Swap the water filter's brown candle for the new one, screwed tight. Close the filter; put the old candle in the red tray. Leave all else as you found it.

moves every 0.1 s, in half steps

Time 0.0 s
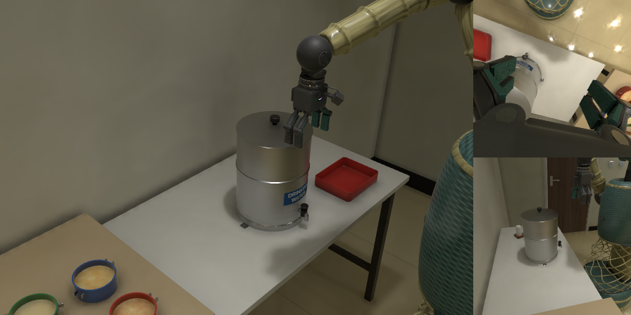C532 R550670546499600499434499425112e655582598

hold
R497502515
R490504537500500500488
R484506560
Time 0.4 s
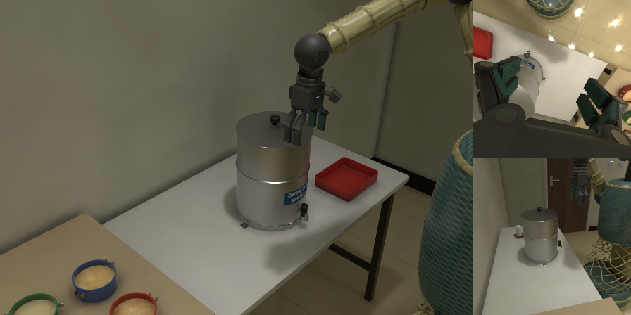C532 R549670551499600499434499425100e655583600

R478510578500500500487e496520539
R475512588e496524546
R473512594500500500489e495524544
R474510593e493524540
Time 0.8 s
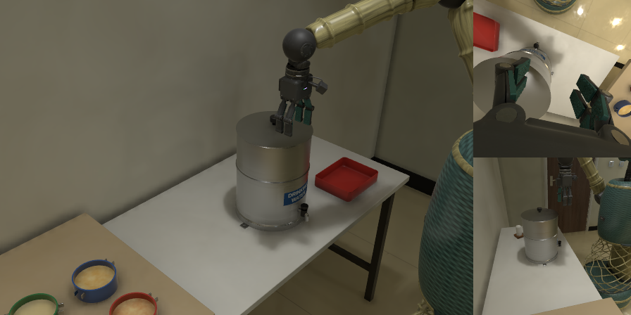C532 R543673571499600499434499425080e654587609

R476510591503500500490e494526538
R476512591e493526537
R473512592503500500491e491526536
R474510590
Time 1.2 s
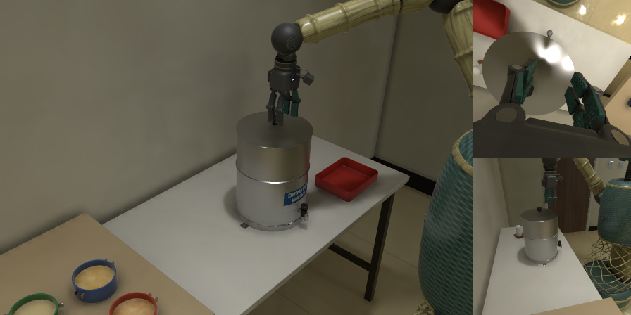C532 R538675591500600500434500424062e652594618

R476510587
R480508572
R484506555500500500500
R491504533
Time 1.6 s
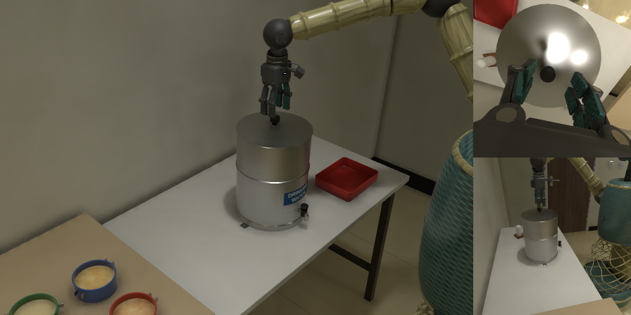C532 R533677606500600499434500424062e650598623

hold
hold
hold
R500502500e499504504
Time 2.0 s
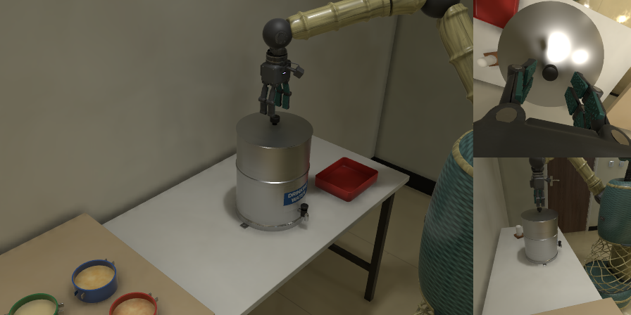C532 R533677607500600500435500424062e650598623

R500520503e499510509
R502538504e496510512
R502544501e495510511
R501536498e495508506
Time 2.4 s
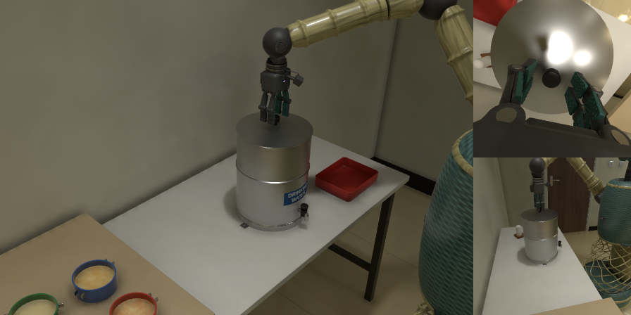C532 R534685607500600500434500424062e649601626

R501520498
hold
hold
R500500500500500500460
R500500500500500500460
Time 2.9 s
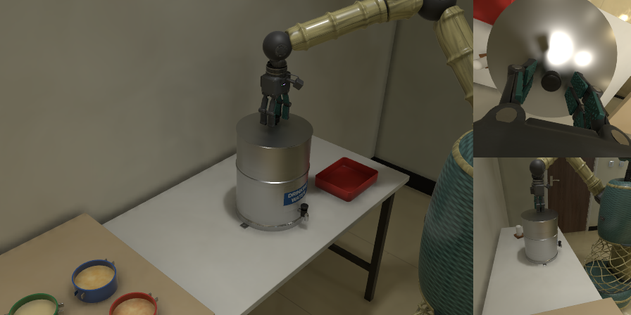C532 R534687607500600500434500424058e649601626

R500498500500500500460
R500498500500500500462
hold
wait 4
R500498497
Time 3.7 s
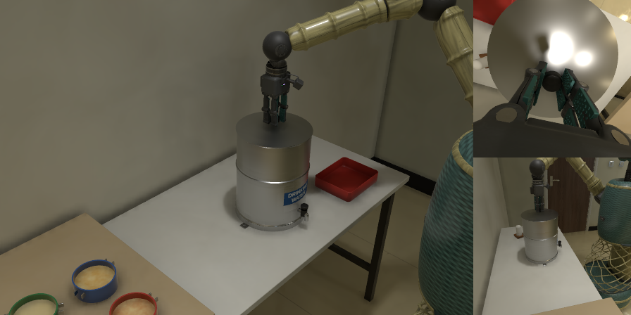C532 R534687607500600500434500424029e649601626

hold
hold
hold
R498474493
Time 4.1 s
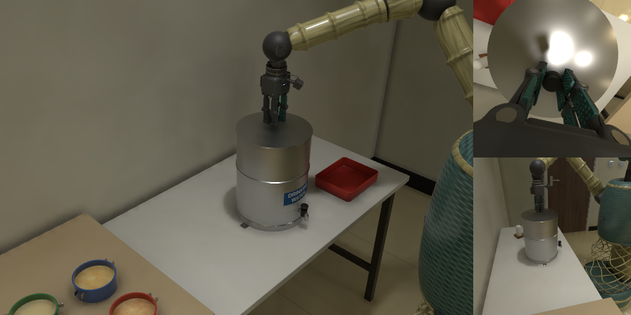C532 R534686607500600500434500425029e649601626

R493452482
R477452451e482486470
R461466422e459490458
R451480407e449492448
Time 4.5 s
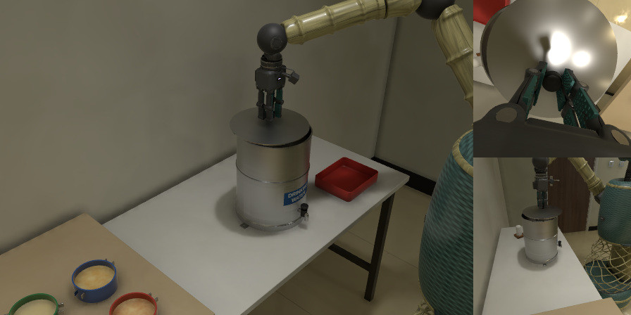C532 R527677595500600500434500424029e644598619

R452482403e448494442
R455482405e450496443
R456484408e450498443
R454488407e450500443
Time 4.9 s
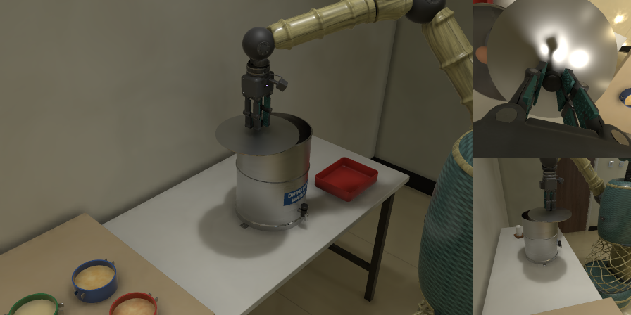C532 R517674574501600500434500424029e633597606

R452494406e448504439
R454506404e448510439
R456520408e447516444
R460540416e448520449
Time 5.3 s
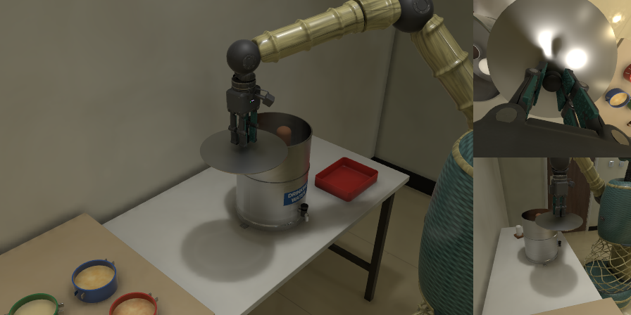C532 R507677554501600500434500425029e621600593

R464558427e450524456
R472576440e455530467
R477588453e458532477
R484596468e461532486
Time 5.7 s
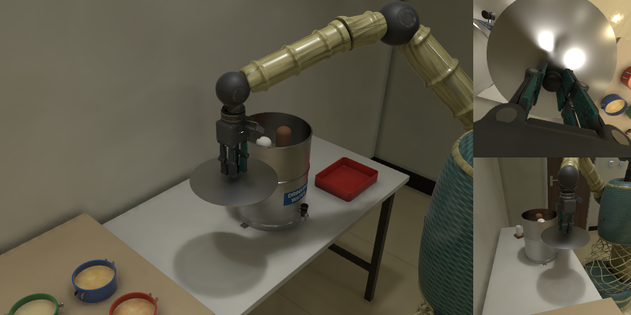C532 R501694541501600500434500425029e610606585

R489602477e464534491
R494602488e470534498
R498602493e470536500
R501604498e472536502
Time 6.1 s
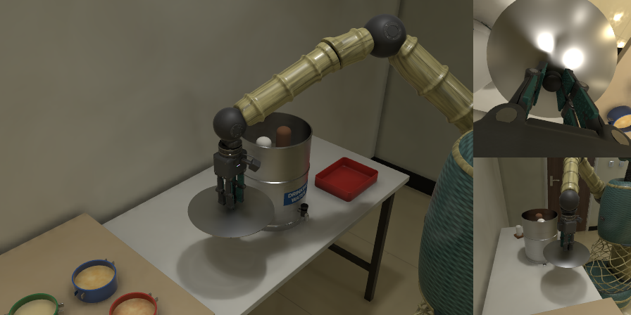C532 R500717538501600500434500425029e602614583

R503604500502500501500e470538500
R502602501e470540500
R503602500
R502604501
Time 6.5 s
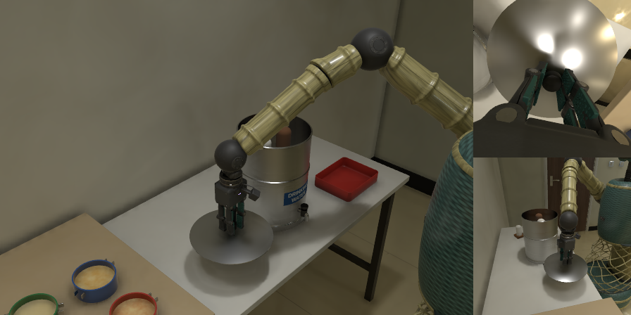C532 R500741538500600500434500425029e595623583

R501602498e466558512
R500592500e469566529
R502582501e473564530
R503562500e480556530
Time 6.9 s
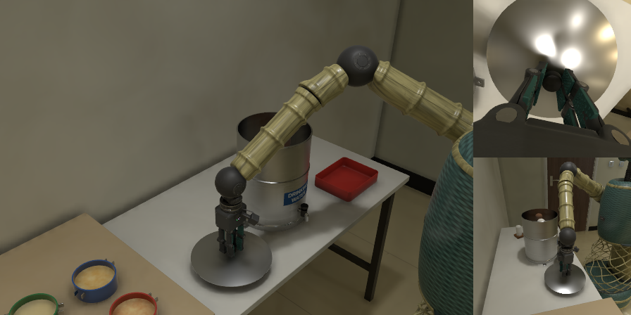C532 R500759539500600500434500425029e588637587

R501538498e489536519
R500514500
hold
R500498500
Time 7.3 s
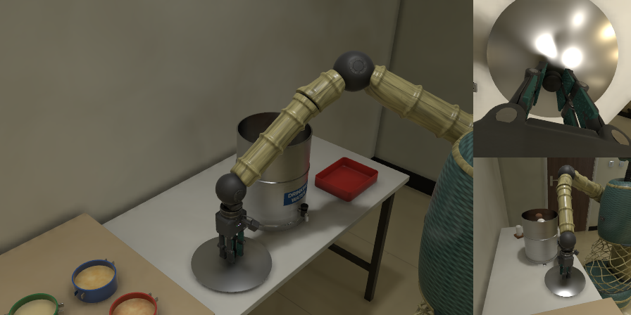C532 R500764538500600500434500425029e586642589

hold
hold
hold
R500500500500500500531
hold
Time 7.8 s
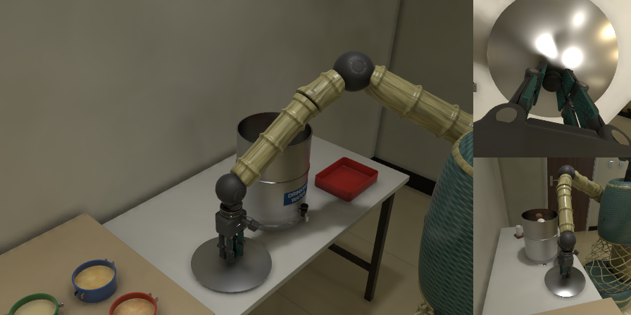C532 R500765538500600500434500425034e586642589

hold
hold
hold
hold
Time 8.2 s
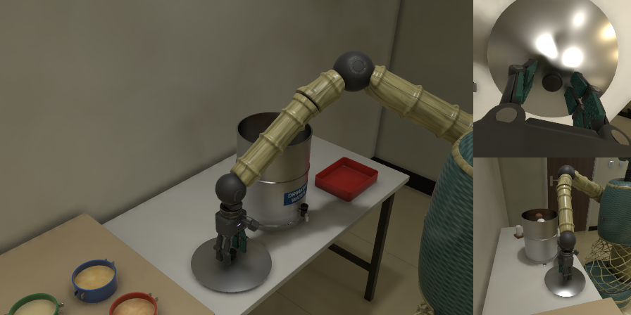C532 R500765538500600500434500425060e586642589

R502484501500502500500
R502456501500506500500
R502428501500518500500
R502406501500530500500e529444494
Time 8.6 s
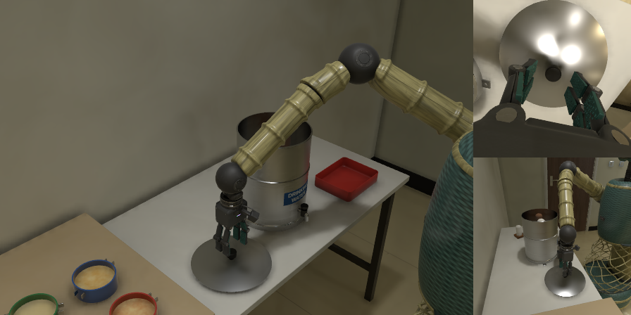C532 R500756539500600500429500429060e589636589

R502394504500542500500e535436493
R506392509500552500500e539430487
R508392516500558500503e542428483
R510396520500558500500e545432483
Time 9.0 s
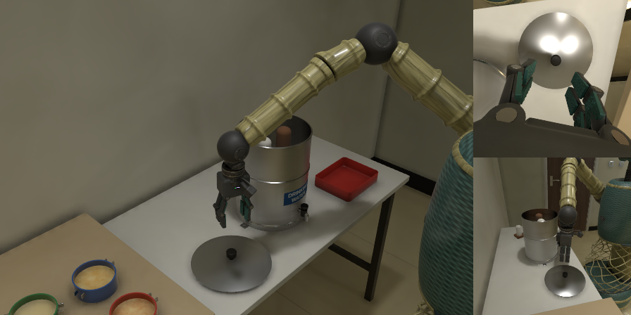C532 R501732540500600500408500460063e598620586

R511396525500558500500e548434485
R518398530501560498500e549438487
R522402538500560500500
R526408546500558500500
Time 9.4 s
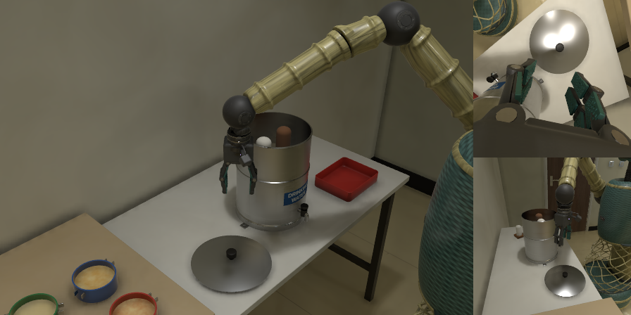C532 R506708548499600500401499510063e610606583

R530414557500558500503
R535420568500558500500e559450504
R540434574501558498500e559456508
R543444581501558498500e558458505
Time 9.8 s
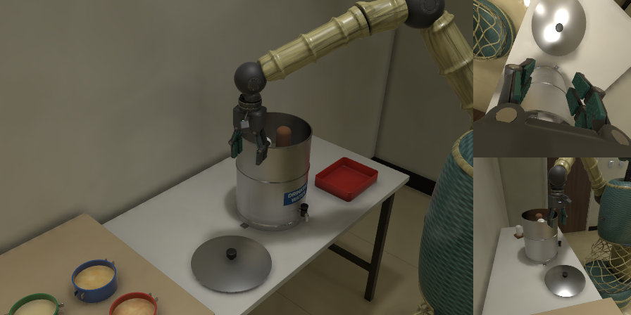C532 R514691564500600500415500553066e623594583

R547456584501558498500e558462505
R551466589500558500500
R550478594500558500500
R550486594501558498503e545474503
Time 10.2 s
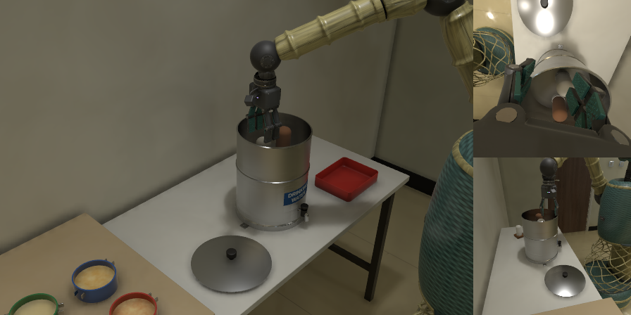C532 R523685581499600500442500581066e636586584

R550496594501558498500e541480505
R552504595501558498500e535482503
R552508592501552498500e531486505
R550514591503544500500e523486492
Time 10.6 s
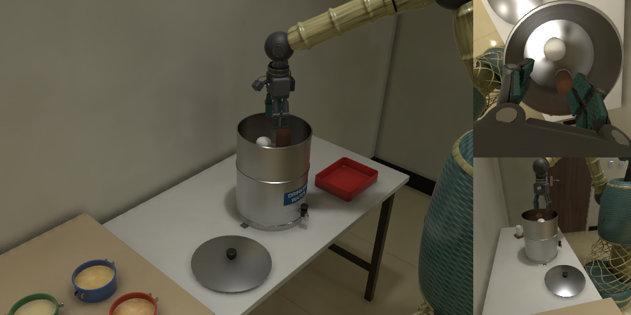C532 R536686604500600499485501599069e644582586

R544516579502532501500e513488479
R534512559501518498500
R520508537501508498500
R509506519
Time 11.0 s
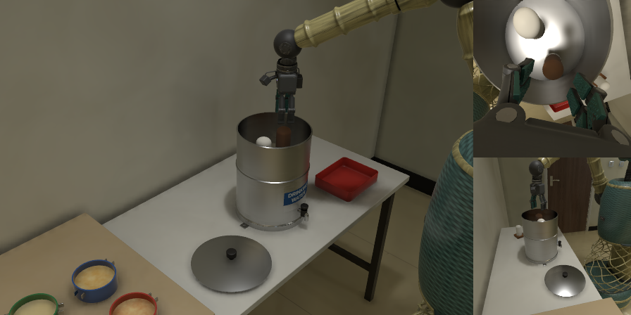C532 R542689616500600499498501600069e647581585

hold
hold
hold
hold
hold
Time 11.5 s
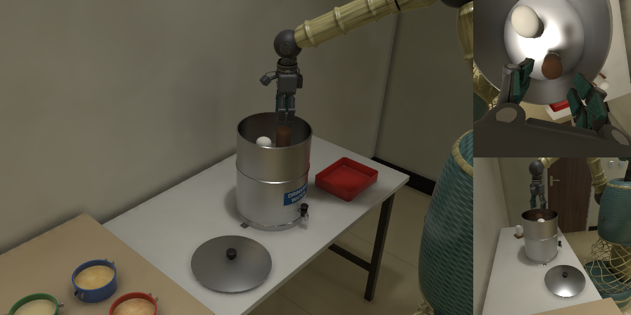C532 R542689616500600500498500600069e647581585

R498500499
hold
hold
hold
R501524498e486502485
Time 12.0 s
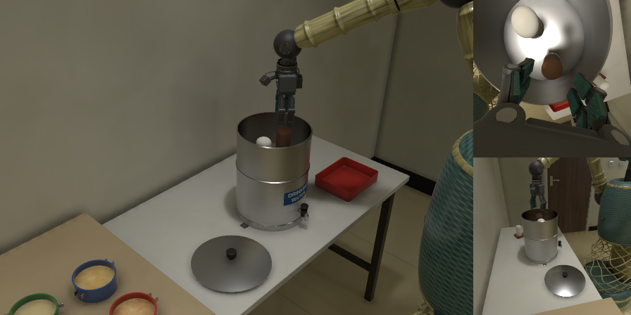C532 R542689616500600500498500600069e646581585

R501550498e472506474
R501564498e469512485
R500564500e473514500
R502556501e477514508
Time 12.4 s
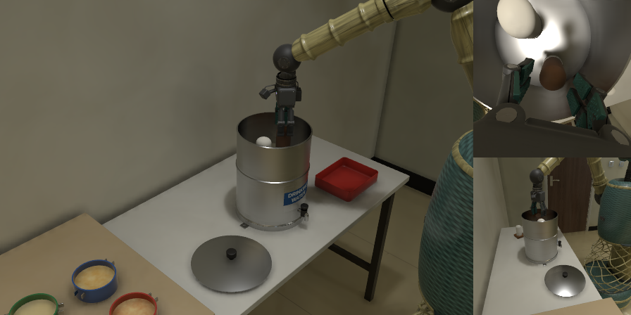C532 R542701616500600500498500600069e640583582

R500542500
R501524498
R500506500
hold
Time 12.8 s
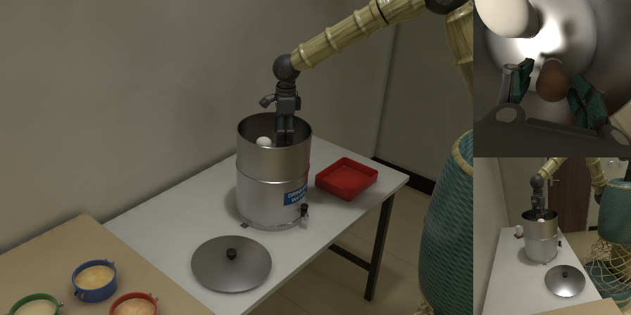C532 R542707616500600500498500600069e637585583

R500500500500500500460
R500500497500500500460
R501500498500500500460
R501498498500500500460
